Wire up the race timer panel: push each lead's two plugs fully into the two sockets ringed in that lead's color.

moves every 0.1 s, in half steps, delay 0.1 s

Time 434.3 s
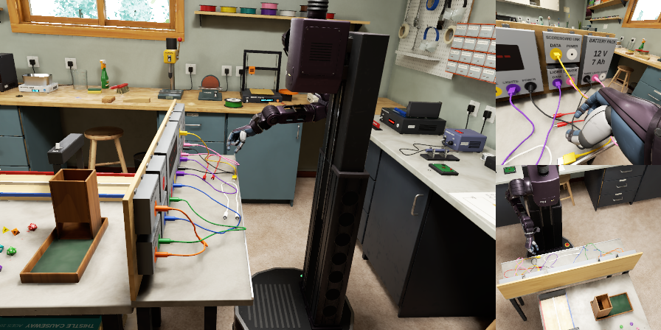C522 R492620590466583456421500561013t512521604i513557605m505537562r491534555l482533550e590577618

R500500479 B501491500
R500500482 B500492500
R500500484 B500493500
R501500487 B500495500
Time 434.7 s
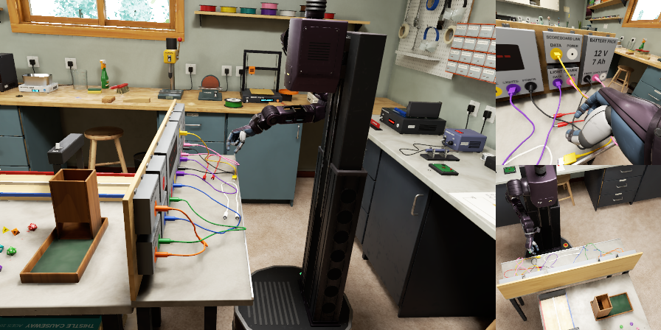C522 R492620590466583456421500561013t512521604i513557605m505537562r491534555l482533550e589578618

R499500489 B500497499
B500498500
hold
hold
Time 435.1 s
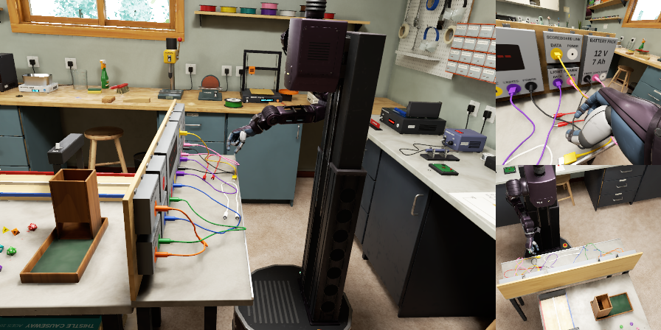C522 R492620590466583456421500561013t512521604i513557605m505537562r491534555l482533550e590578617

hold
R500508500500494500500
R501520501501486499500e486498546
R503538505501474499500e473496575
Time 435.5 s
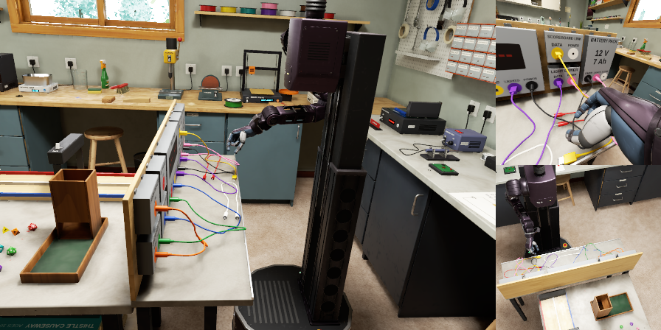C522 R492621590467583455419500559013t512521604i513557605m505537562r491534555l482533550e589578618

R505552510503466500500e463494590
R505560512503460500500e455490593
R506560511503458497500
R505558510503460497500
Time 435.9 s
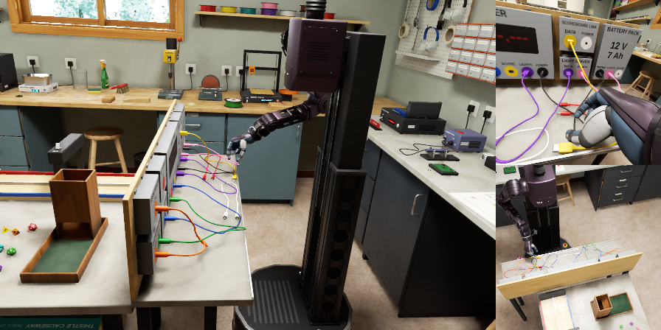C522 R494631592478584450408499538013t512521604i513557605m505537562r491534555l482533550e583577634

R505556510501462499500
R503544508501470499500
R503528505501480499500
R501514501
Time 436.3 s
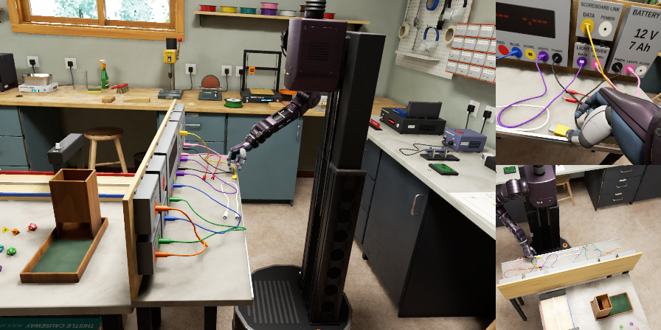C522 R495641594492585447401500516013t512521604i513557605m505537562r491534555l482533550e571575648

R500506500500496500500
hold
hold
R500500497
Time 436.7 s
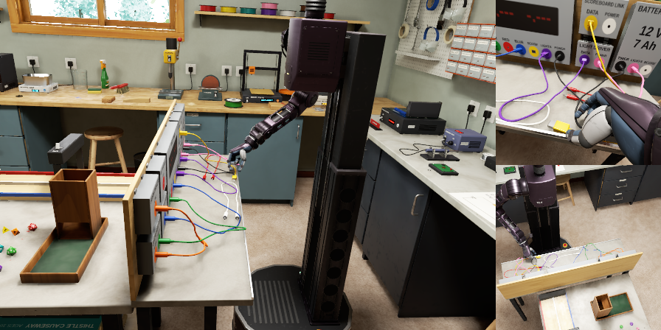C522 R496643594493585447401500513013t512521604i513557605m505537562r491534555l482533550e569574650

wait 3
R499504492
R499510483501498499500
R499518477
R497522479
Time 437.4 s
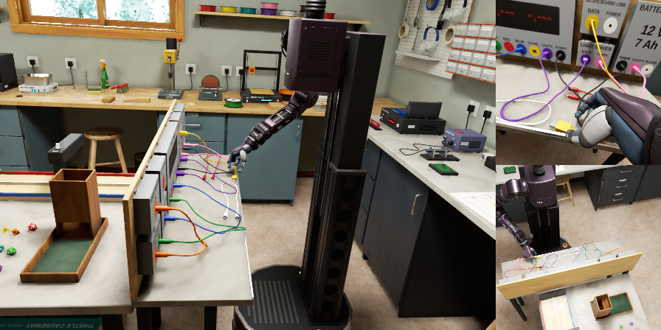C522 R496643592494585447401500512013t512521604i513557605m505537562r491534555l482533550e569575649

R493520483
R488514489
R485510492
R481506494
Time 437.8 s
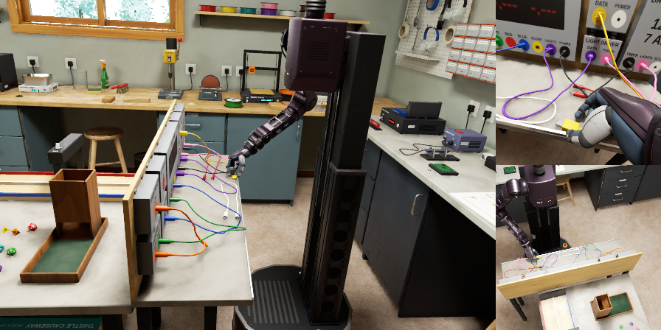C522 R495647589494585447401500512013t512521604i513557605m505537562r491534555l482533550e567578645

R483510495t500502500
R484516497t501505500
R490516496t501508499
Rt500512499
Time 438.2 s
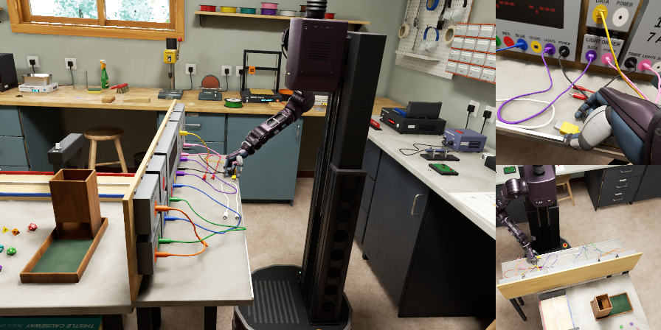C522 R492648589495585447401501511021t513513605i513557605m505537562r491534555l482533550e564579645

Rt499514499
Rt498515498
Rt498517498
Rt498518498
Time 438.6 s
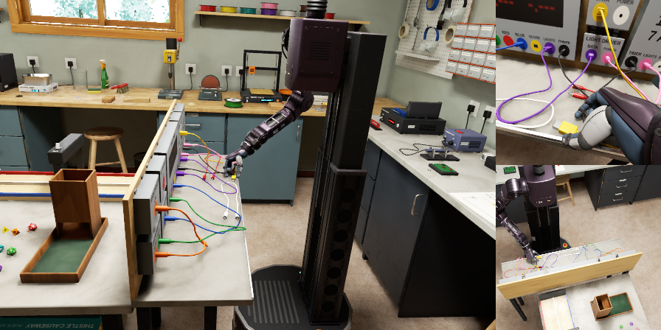C522 R492648590496585447401502511021t514514605i513557605m505537562r491534555l482533550e563578646

R493514493t498519497
Rt498521497
R496512496t498522496
R501508499t498523496
R504504501t497523495
R504502501
